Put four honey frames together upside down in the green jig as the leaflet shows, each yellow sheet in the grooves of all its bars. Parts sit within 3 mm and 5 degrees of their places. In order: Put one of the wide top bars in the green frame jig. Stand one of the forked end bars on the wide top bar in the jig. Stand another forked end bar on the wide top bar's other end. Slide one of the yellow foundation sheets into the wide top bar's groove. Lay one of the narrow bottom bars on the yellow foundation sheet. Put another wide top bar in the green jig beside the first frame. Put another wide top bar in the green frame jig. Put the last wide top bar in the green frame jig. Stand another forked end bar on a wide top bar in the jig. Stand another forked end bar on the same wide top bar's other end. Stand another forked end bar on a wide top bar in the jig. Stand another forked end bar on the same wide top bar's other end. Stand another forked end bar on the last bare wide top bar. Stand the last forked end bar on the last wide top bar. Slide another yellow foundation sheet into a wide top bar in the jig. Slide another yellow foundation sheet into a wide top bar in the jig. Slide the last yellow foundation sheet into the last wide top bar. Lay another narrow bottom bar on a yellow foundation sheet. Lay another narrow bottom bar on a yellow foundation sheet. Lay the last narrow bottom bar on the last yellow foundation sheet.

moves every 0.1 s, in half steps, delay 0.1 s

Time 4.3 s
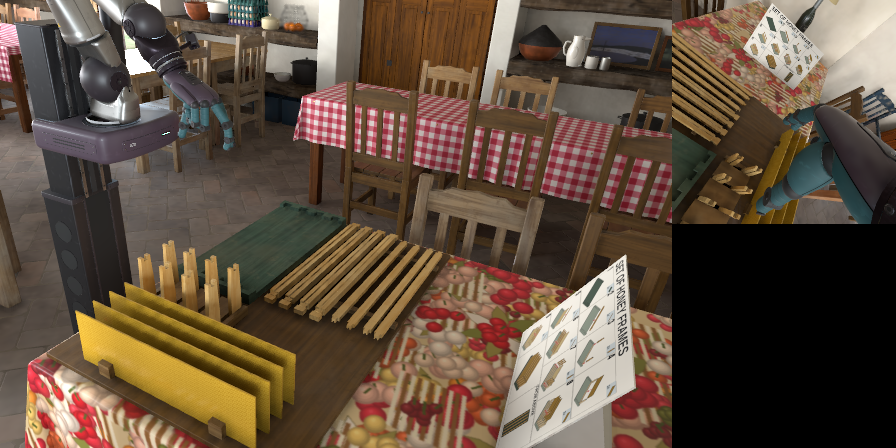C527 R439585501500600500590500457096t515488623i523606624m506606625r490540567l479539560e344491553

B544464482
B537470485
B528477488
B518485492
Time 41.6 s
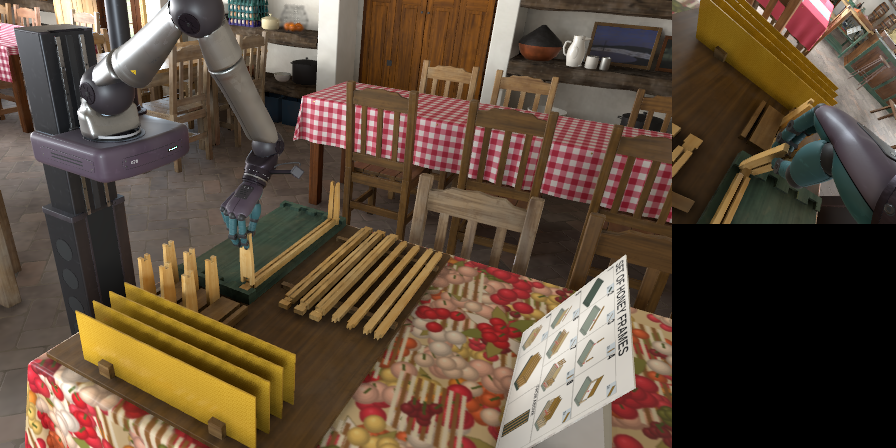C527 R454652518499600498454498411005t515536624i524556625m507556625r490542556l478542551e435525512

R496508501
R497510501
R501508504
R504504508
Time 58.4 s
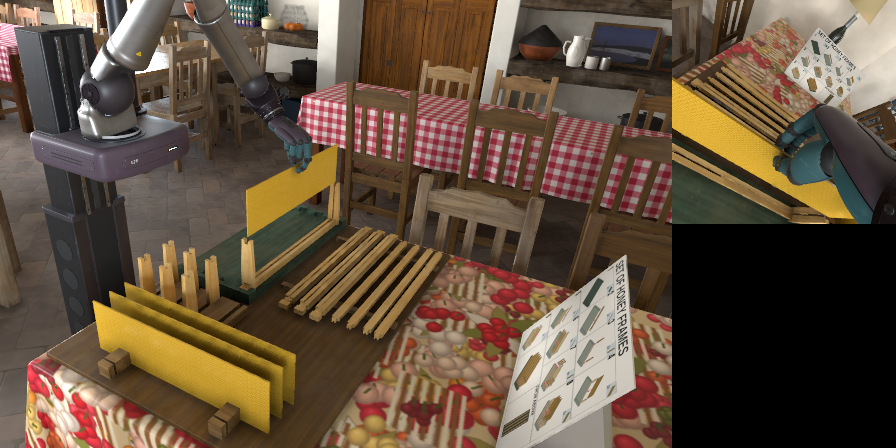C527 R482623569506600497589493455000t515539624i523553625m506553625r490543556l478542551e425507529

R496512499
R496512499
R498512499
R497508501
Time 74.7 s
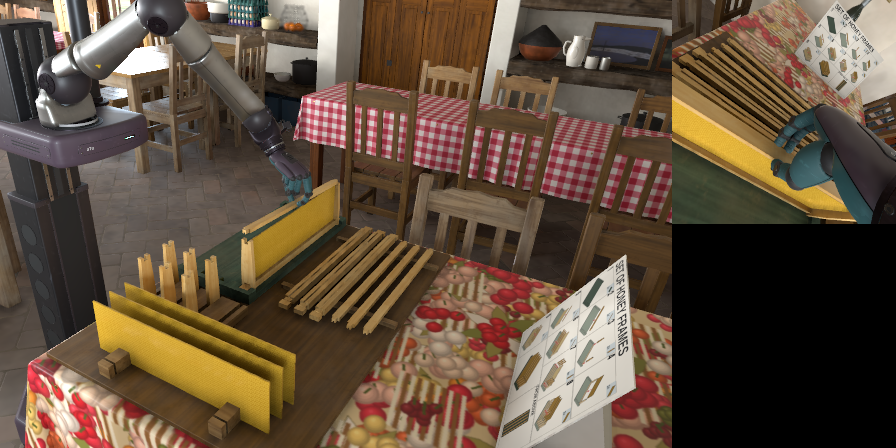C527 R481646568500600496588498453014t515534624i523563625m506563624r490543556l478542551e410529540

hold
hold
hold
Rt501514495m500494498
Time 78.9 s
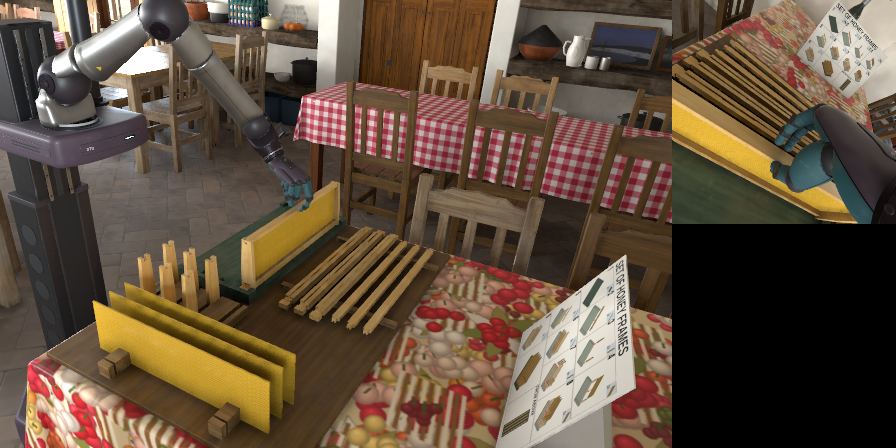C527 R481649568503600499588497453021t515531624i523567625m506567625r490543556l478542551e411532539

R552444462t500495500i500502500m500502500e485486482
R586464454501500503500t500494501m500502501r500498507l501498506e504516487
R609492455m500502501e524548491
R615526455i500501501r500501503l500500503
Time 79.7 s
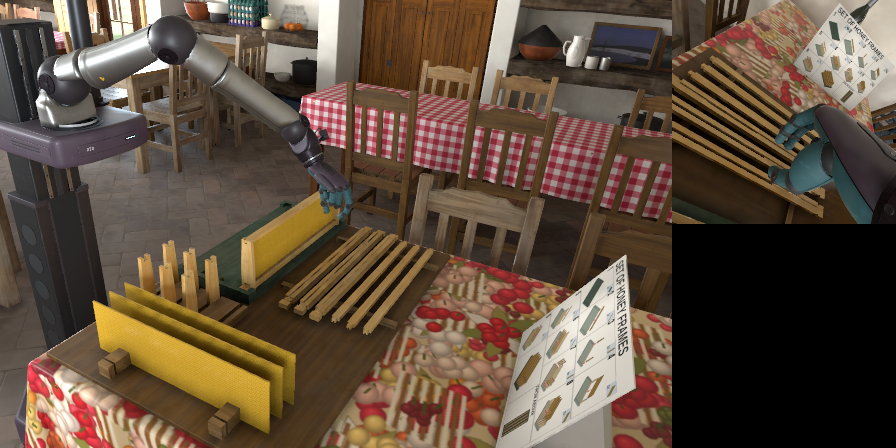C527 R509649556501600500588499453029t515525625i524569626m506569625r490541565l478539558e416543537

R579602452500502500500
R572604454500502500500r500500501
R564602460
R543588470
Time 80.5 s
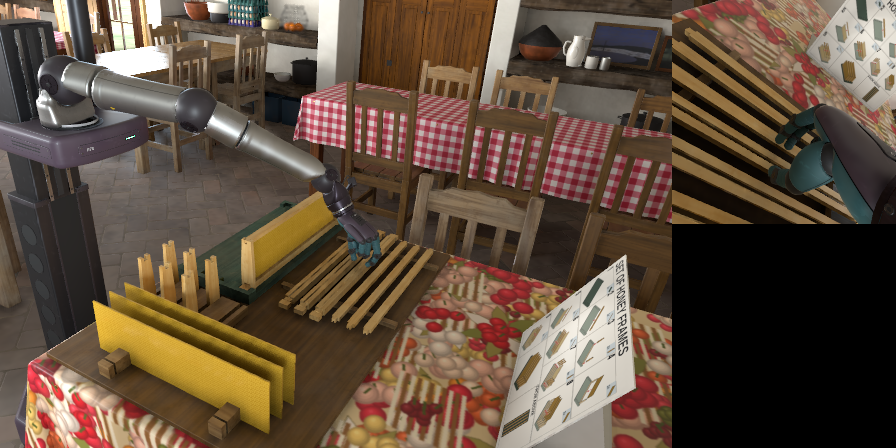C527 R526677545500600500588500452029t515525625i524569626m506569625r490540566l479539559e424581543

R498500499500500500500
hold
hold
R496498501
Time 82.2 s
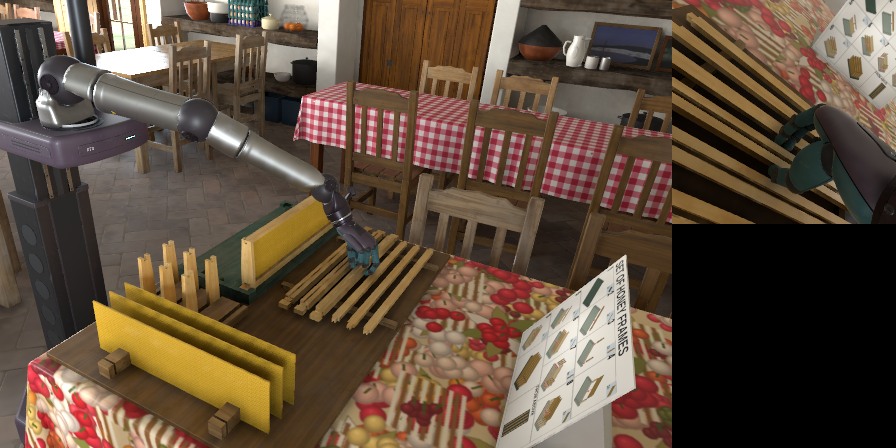C527 R526683546500600500588500452027t515526625i524567626m506567625r490540566l479539559e423588546

hold
Rt500505499i500497499m500499499
Rt501509498i500495499m500496499r500500498l500500499
Rt501515496i499493498m500493498r500500497l500500497
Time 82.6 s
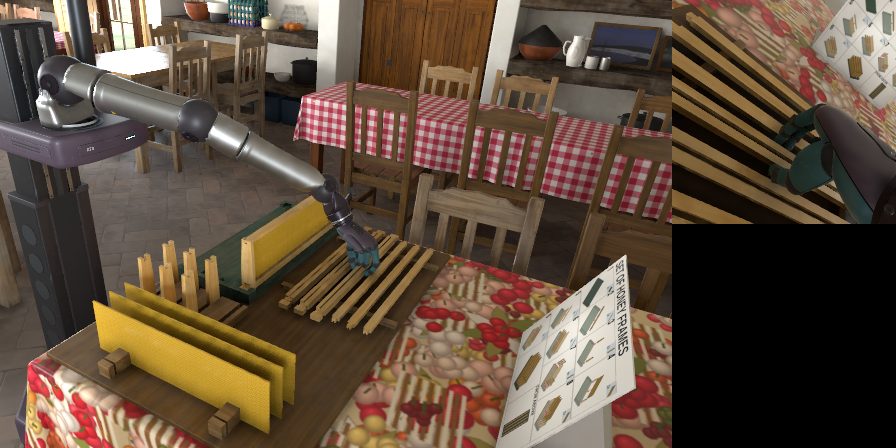C527 R526683545500600500588500452023t515528624i524566625m506567625r490540566l479539559e423588546

Rt501518495i499491498m500492498r500500497
Rr500500497l501500497
R496494499i499491497r500500497
R496488499r500500497l501501498
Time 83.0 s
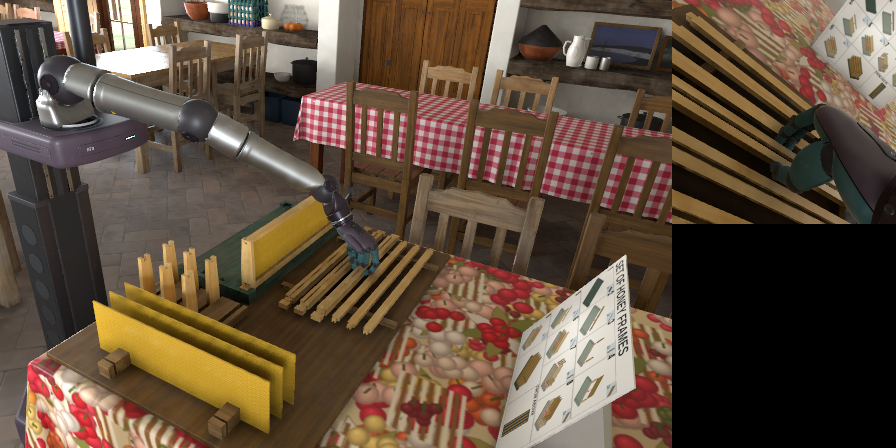C527 R526683545500600500588500452020t515530624i524565625m506565625r490540562l479539556e423588546

R496476499m499492497r500500497l500500498
R496462499t502516495l500500498
R496450501i499491498r500501497l500500498
R496448501
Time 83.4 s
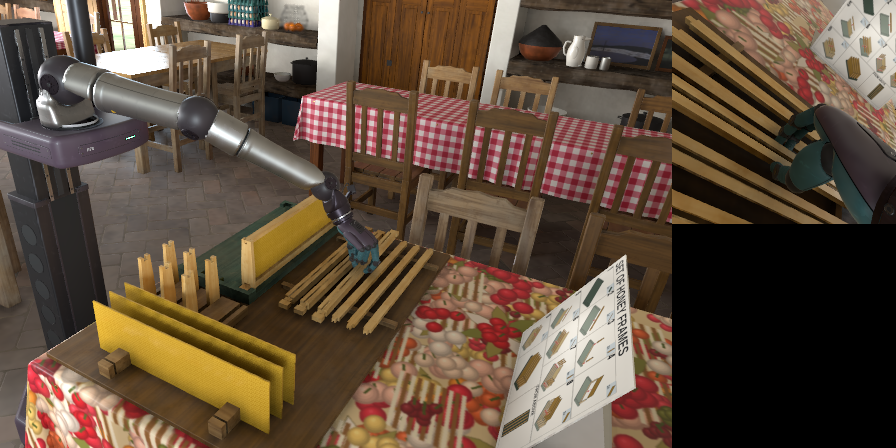C527 R526681545500600500588500452020t515530624i524565625m506565625r490540559l479540553e423586545

R497450501
R496460499r499501499l500501499
hold
hold
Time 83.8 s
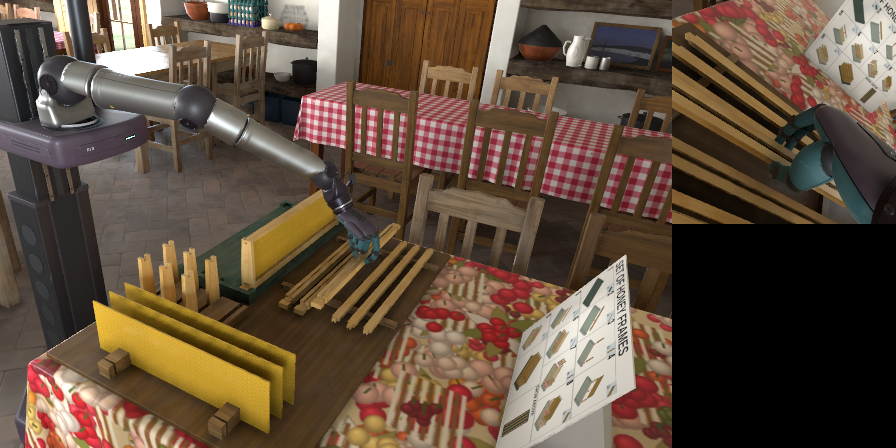C527 R526673545500600500588500452020t515530624i524565625m506565625r490541557l479541552e423578542

Rr500501499l500501499
hold
hold
R483484501
R466468502
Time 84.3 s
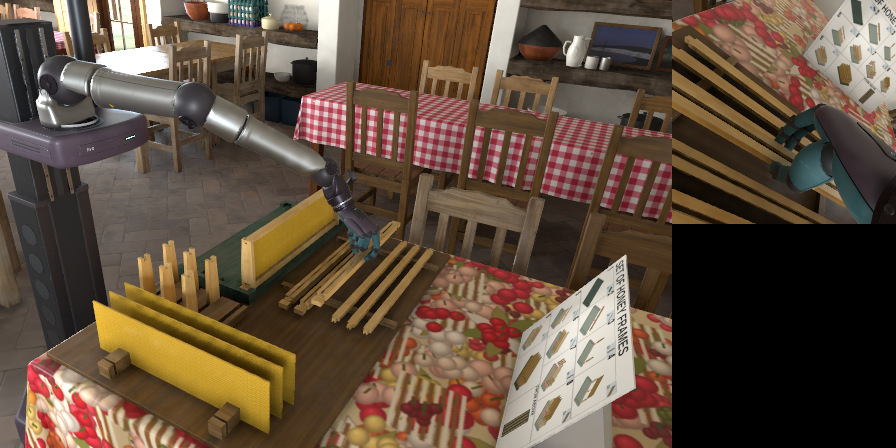C527 R526672545500600500588500452020t515530624i524565625m506565625r490542556l478542551e423577542

R441444502
R420426501
R404414505498500499500
R393410507
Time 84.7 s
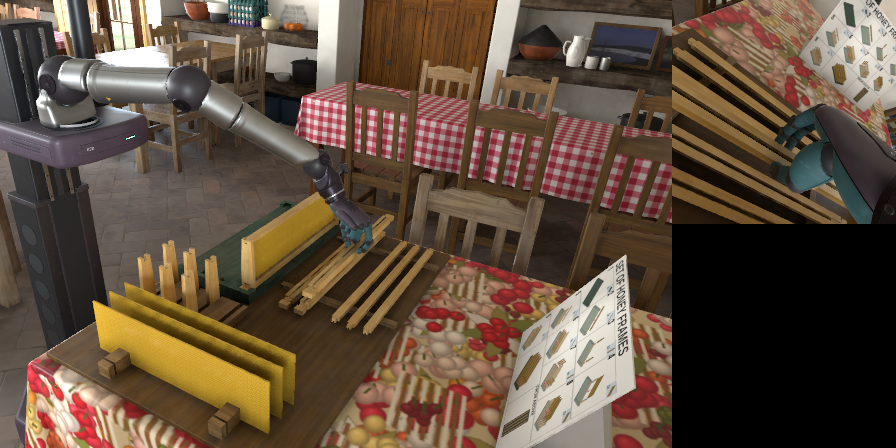C527 R517664546500600500588500452020t515530624i524565625m506565625r490542556l478542551e420559535

R386414514
R383420519
R378430528
R375438535
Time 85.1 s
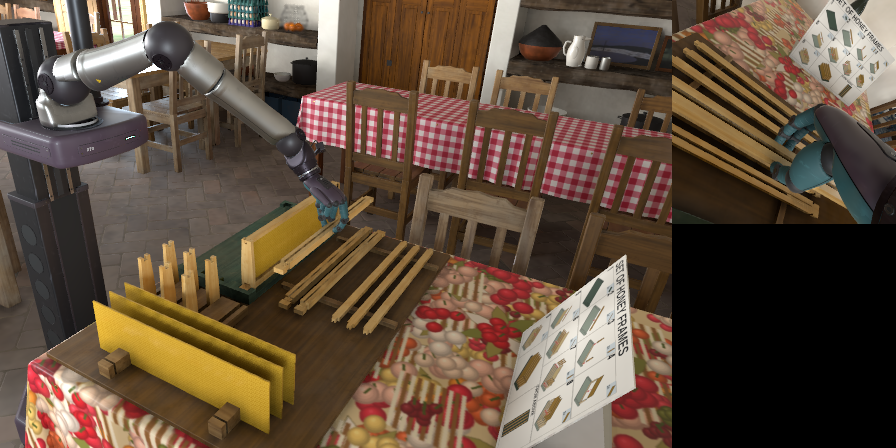C527 R500650548501600499588499452020t515530624i524565625m506565625r490542556l478542551e411538531

R374450545499500502500
R374460552
R374470558
R375480560
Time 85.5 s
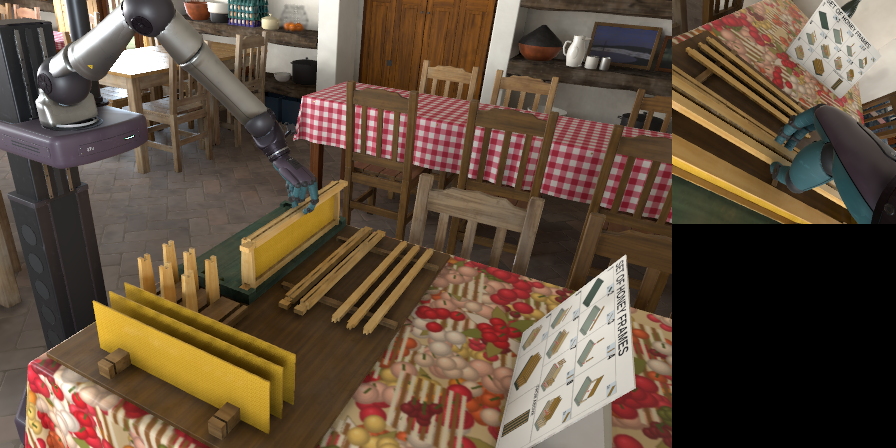C527 R480643556501600499588499452020t515530624i524565625m506565625r490542556l478542551e404525533

R382500567498500499500
R395526571e513500523
R432564566e546546521
R474594555e567580520
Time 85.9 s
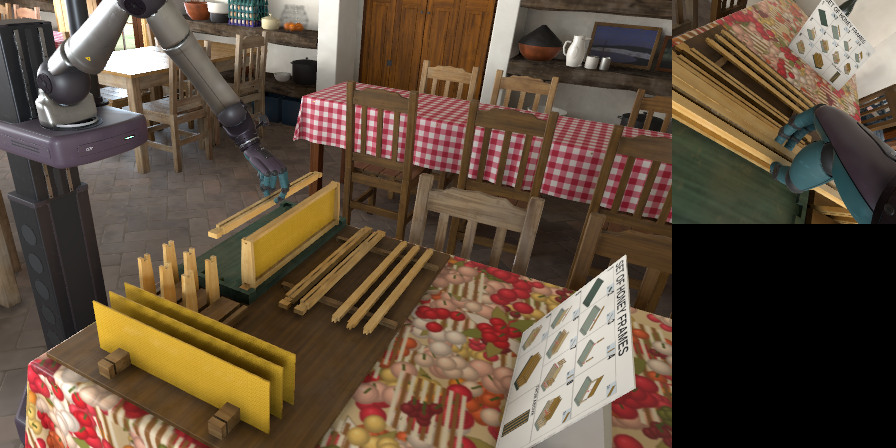C527 R464642565501600498588498452020t515530624i524565625m506565625r490542556l478542551e402521536

R512616540e579608523
R534622530e574616524
R539616521498500499500e563614525
R535604516e550602522
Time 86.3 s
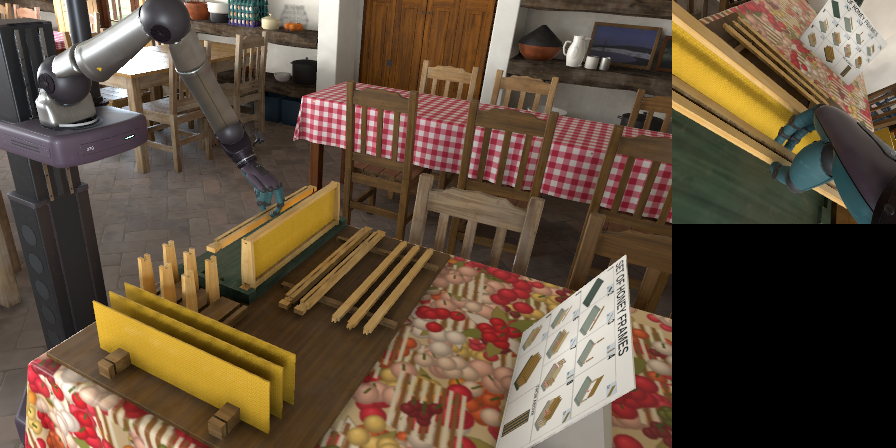C527 R464662573501600498588498452020t515530624i524565625m506565625r490542556l478542551e416540541

R522580509e534580517
R511558506
R502532501
hold
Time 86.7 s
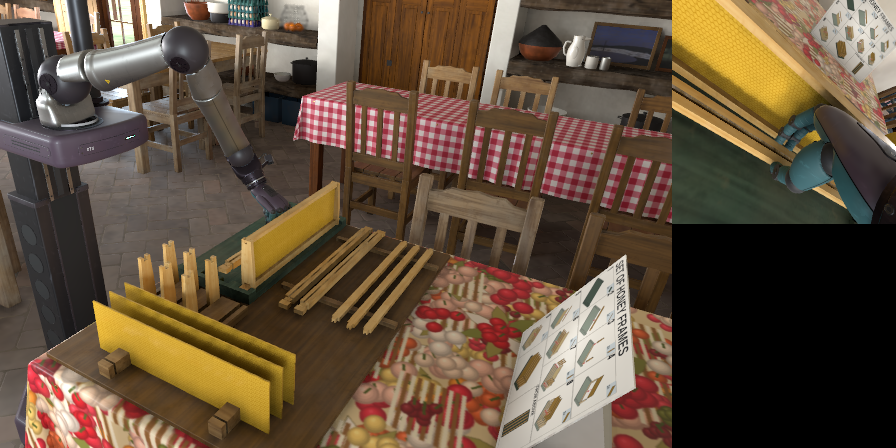C527 R467674575501600497588498452020t515530624i524565625m506565625r490542556l478542551e420550543

R498504499
hold
hold
hold
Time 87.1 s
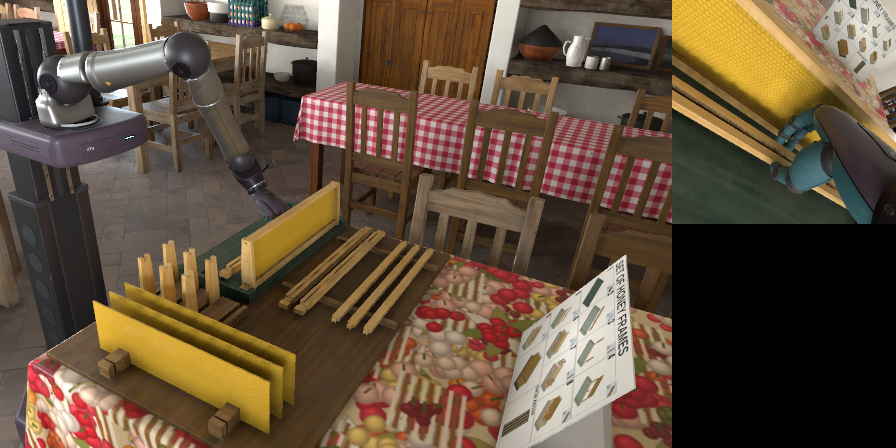C527 R468676575501600497588498452020t515530624i524565625m506565625r490542556l478542551e421552543

hold
R497502501500502500500
R497504501
R497508503
R497508503
R498508506498500499500
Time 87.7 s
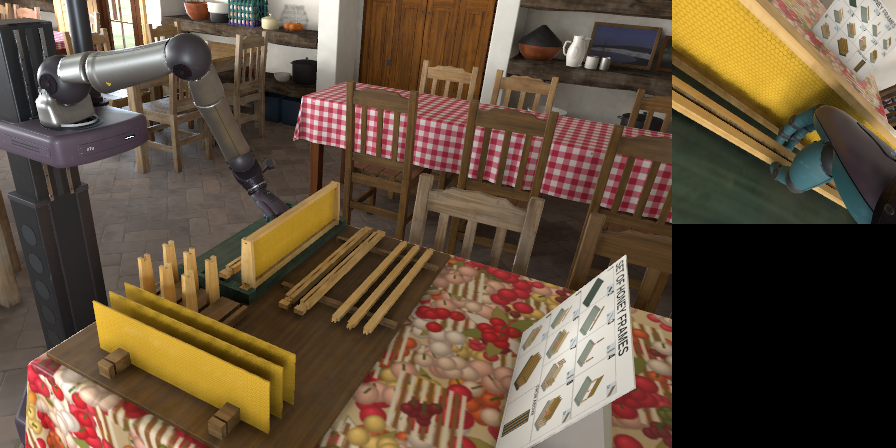C527 R468677575501600497587498451020t515530624i524565625m506565625r490542556l478542551e421552543

R501508504
R501508504500500500500
R500508500503500499500
R498506499
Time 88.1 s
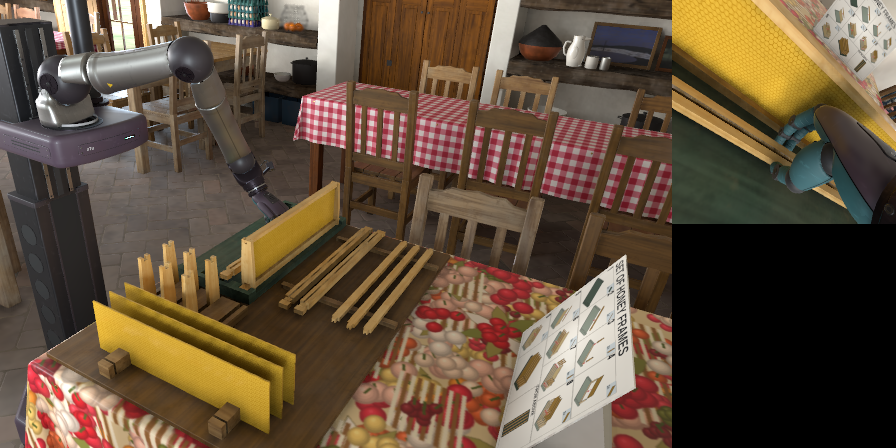C527 R468679576501600496587497451020t515530624i524565625m506565625r490542556l478542551e422554545

R496504499503500497500
R496506499
R497508497503500499500
R497510497
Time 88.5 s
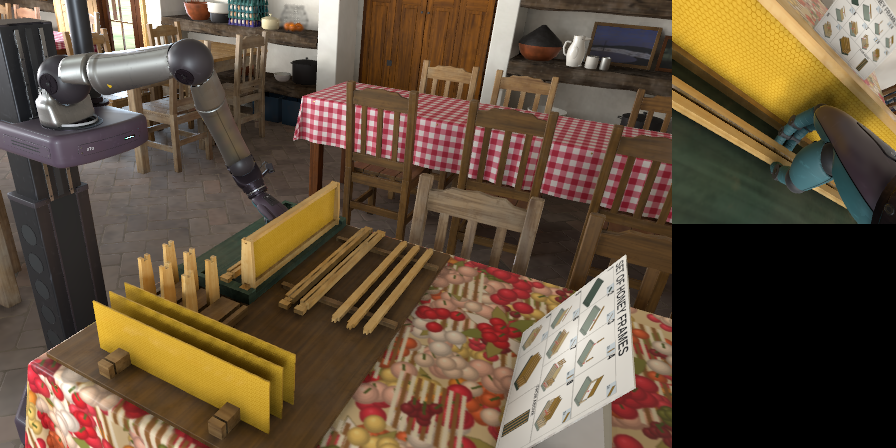C527 R468680576502600498587497451020t515530624i524565625m506565625r490542556l478542551e422556544

R497508497
hold
hold
hold
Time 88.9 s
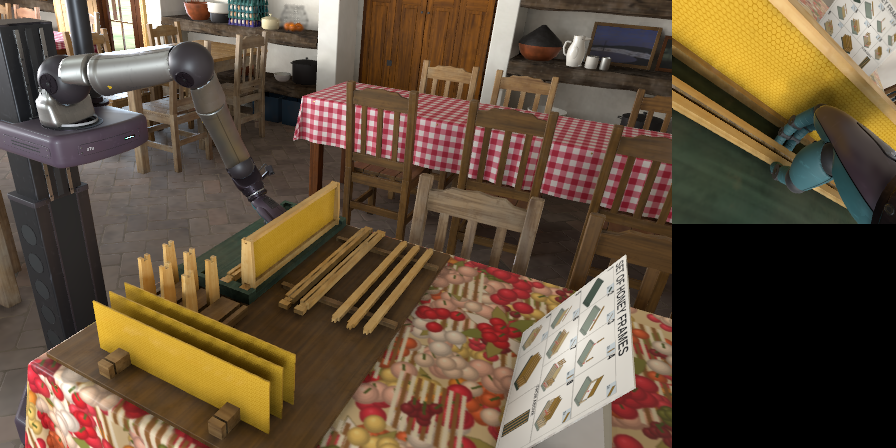C527 R468682576502600499587498451020t515530624i524565625m506565625r490542556l478542551e422557543

R498498499t501508498i499495498m500496498
R498496499t499500500i500499500m500499500
R498494499t500498500i500502500m500502500
R498490499t500496500i500504500m500504500
R496474501i500504500m500504500
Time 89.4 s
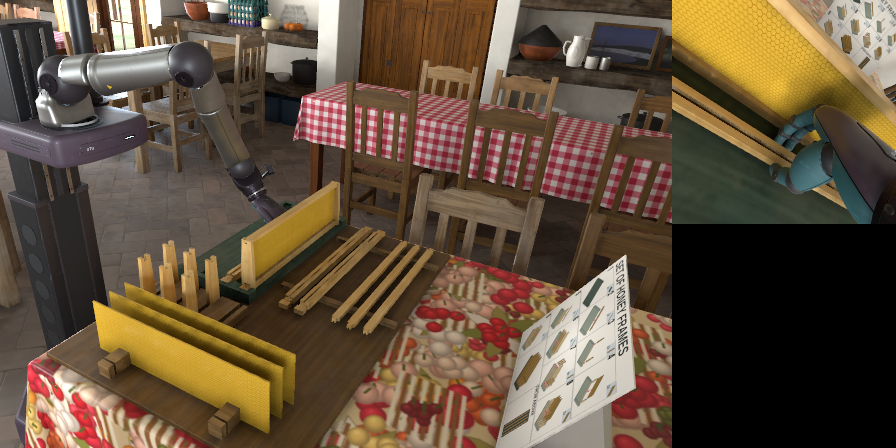C527 R468681576502600498587498451025t515527624i524567625m506568625r490542556l478542551e422556543

R493452502t501500500i500501500m500501500
R483424513t500498500i500501500m500501500r500498503l500499501
R473400525t500499500m500499500r500498506l501498505e475418500
R471380531m501500500r500499505l500498504e465402499
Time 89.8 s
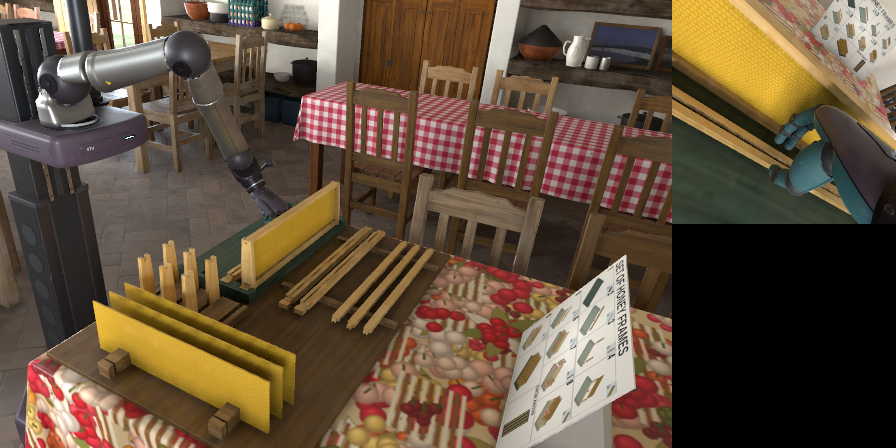C527 R467674577502600498587497451029t515526624i524569625m506570625r490541558l478541551e421551543

R479370525i500499500r500500503l501499506
R509370505i500499500r500500502
R539378483501500503500r500500502l501500504
R570398460r500500502l500500502
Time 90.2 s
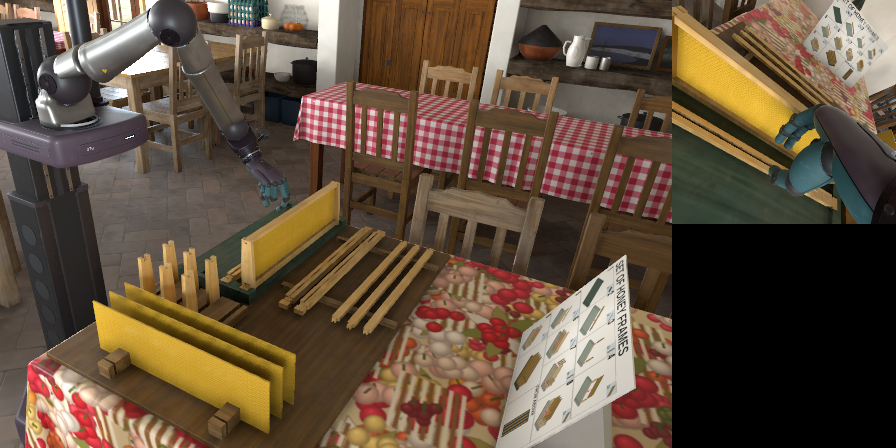C527 R465653580502600498587497451029t515525624i524569625m507569625r490540563l479539558e414535543

R592420444r500500502
R608452434502498501500r500500502e489500469
R615482430r500500502e508530469
R613518431e526560473
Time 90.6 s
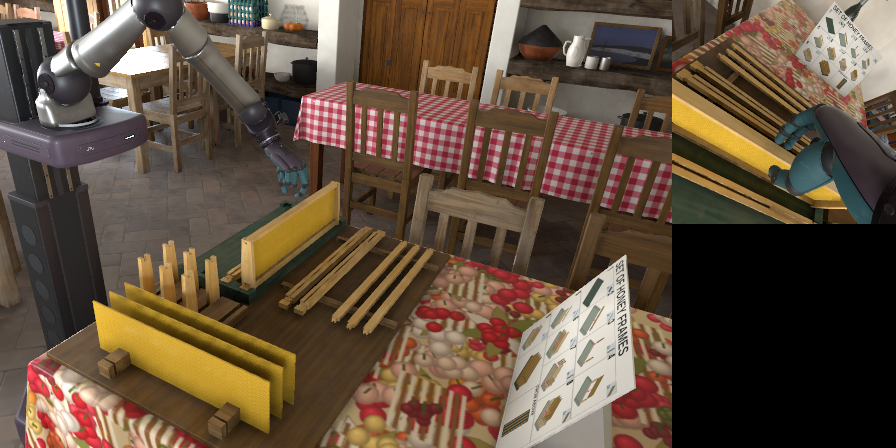C527 R482641570501600499588499452029t515525624i524569625m507569625r490540565l479539560e409528539

R607546436500500500500
R599572442500500500500
R591590446
R586602450
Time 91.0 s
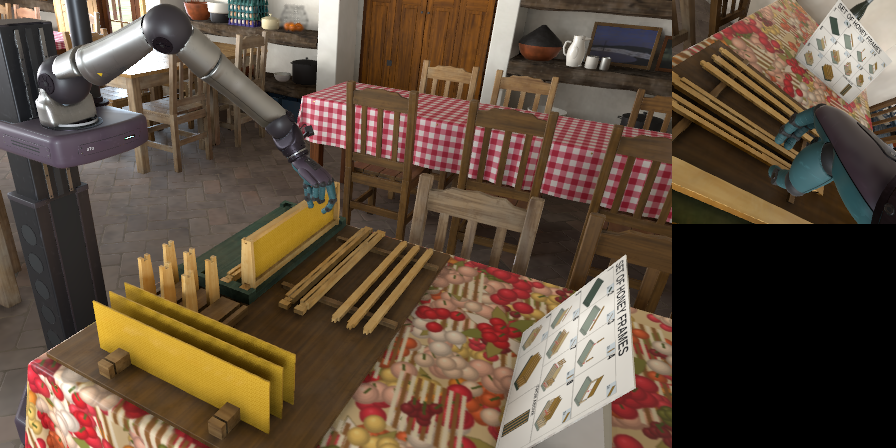C527 R498649561500600500588500452029t515525624i524569625m507569625r490540566l479539560e413538536

R582606453
R577606456501500498500
R570602460
R550588470
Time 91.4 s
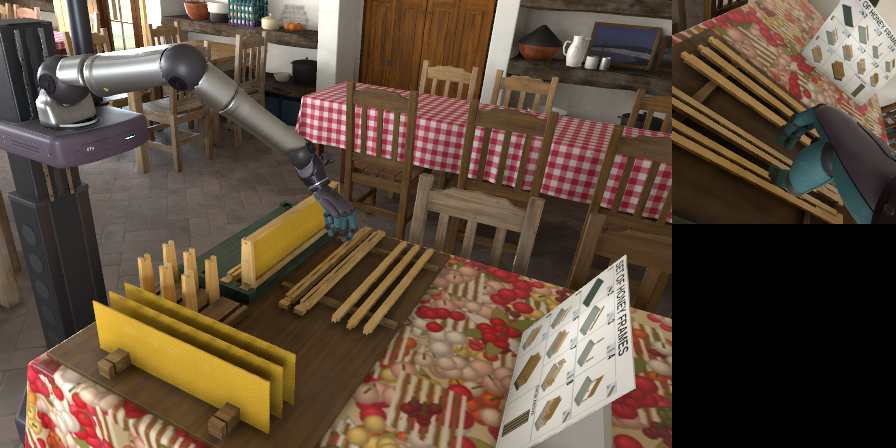C527 R513668553499600500588501452029t515525624i524569625m507569625r490540566l479539560e421562538

R528572484
R509546492
hold
hold
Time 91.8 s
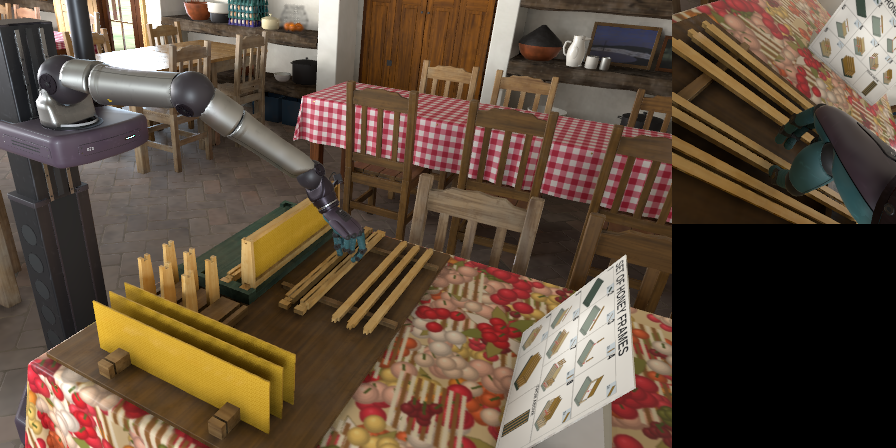C527 R517677550500600500588500452029t515525624i524569625m507569625r490540566l479539560e423572540

R497502501500500500500
R497500501
hold
hold
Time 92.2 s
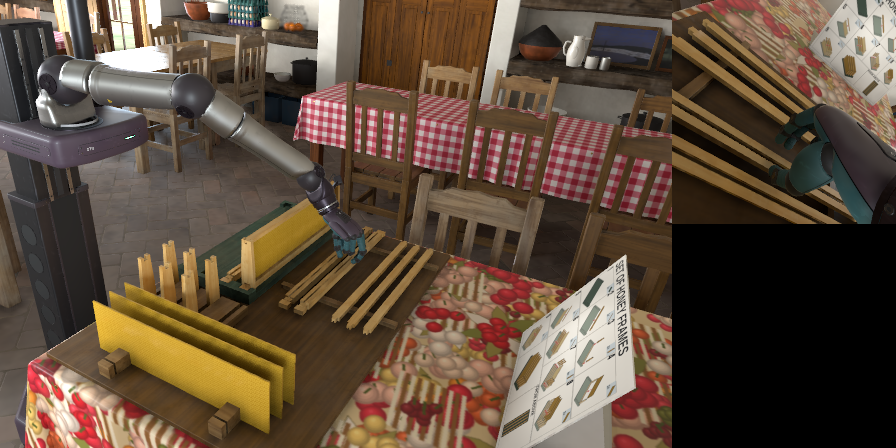C527 R517678551500600500588500452029t515525624i524569625m507569625r490540566l479539560e423573540

R498506499
R498516499
R498524499
R498524499
R499520497
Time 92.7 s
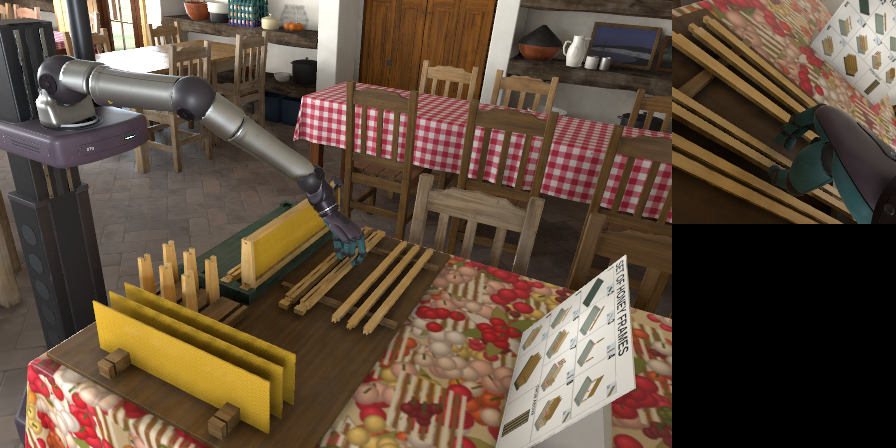C527 R517680551500600500588500452029t515525624i524569625m507569625r490540566l479539560e423576541

R499514496
R501508498
R501504498
R498502499t501505499i500497499m499498499r500500499l500500499
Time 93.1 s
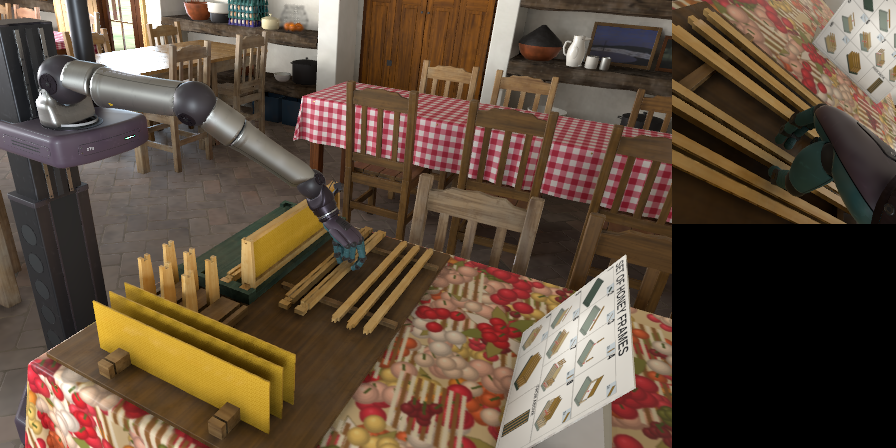C527 R517683550500600500588500452029t515524624i524569625m507569625r490540566l479539560e423577541

R496502499t501511498i499494499m499495499r500500497l500500497
Rt502517496i499492498m499492498l501500497
Rt501511497i499495499m500495499r500500497
R498500499t500509498i499494499r500500497l501501498
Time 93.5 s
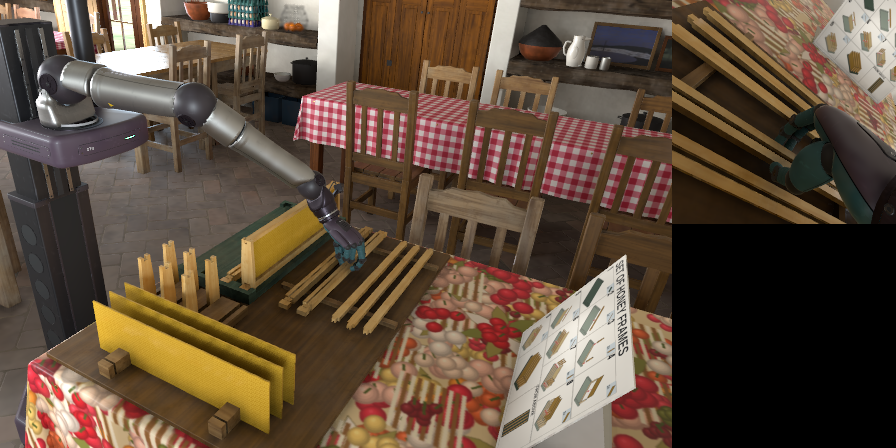C527 R517683550500600500588500452021t516530623i523566625m506566624r490540563l479539557e423578542

Rt501513496i499492498m500494498l500500498
Rt501514496r500500497l500500498
Rt501516496i499492498m500493498l500500498
R496498499r500501497l500501498
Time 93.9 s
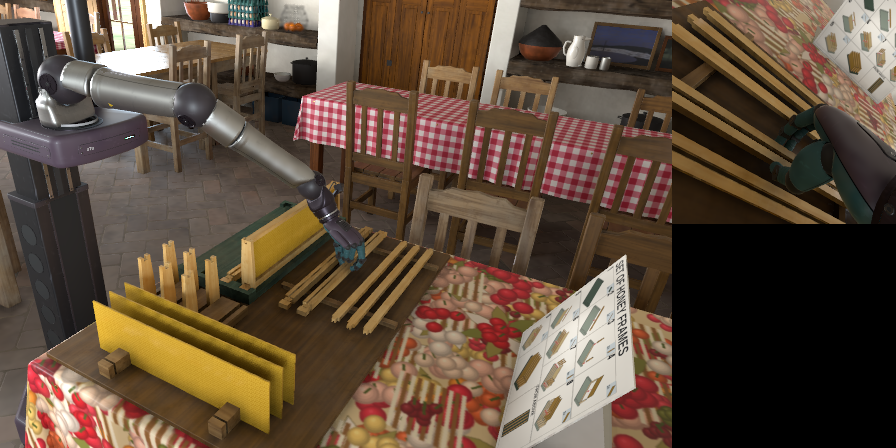C527 R518683550500600500588500452020t515530623i523565625m506565624r490540560l479540554e423578542

R496490501
R496478499r500501498l500501498
R498464499
R498450499
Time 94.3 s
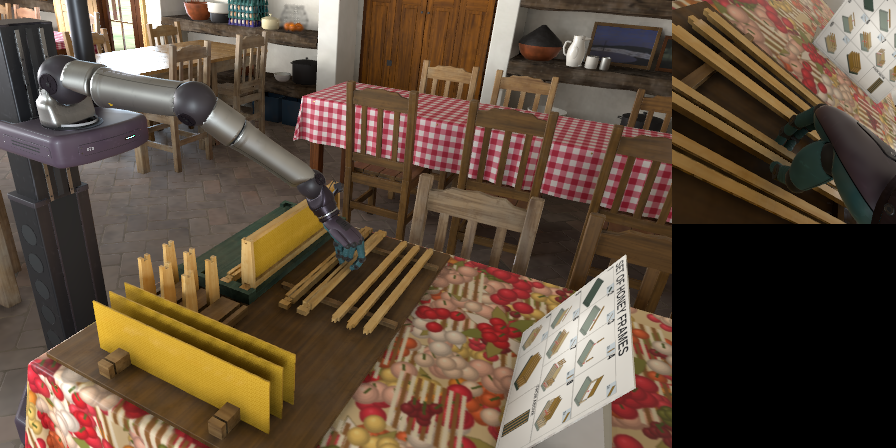C527 R517682550500600500588500452020t515530624i523565625m506565625r490541557l478541552e423577541

R498446499t501515495r499501499l500501499
R496450499
R496460499
hold
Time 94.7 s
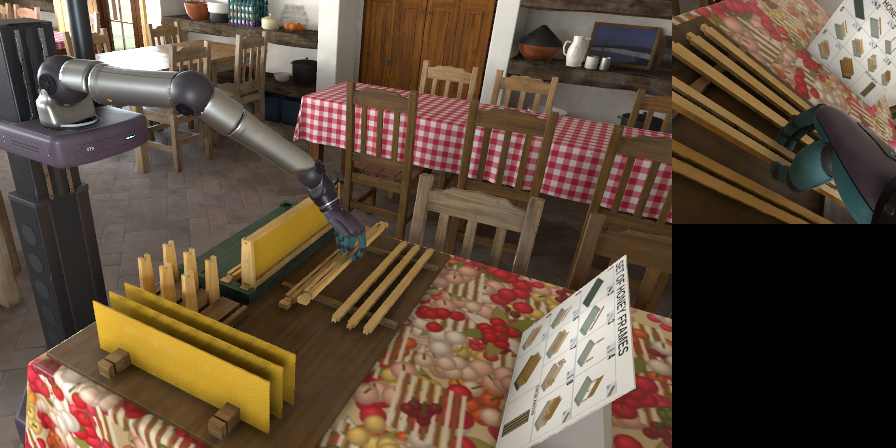C527 R517674550500600500588500452020t515530624i523565625m506566625r490542556l478542551e423570539

hold
R498494499
R498496499
hold
R496494501
R487480500
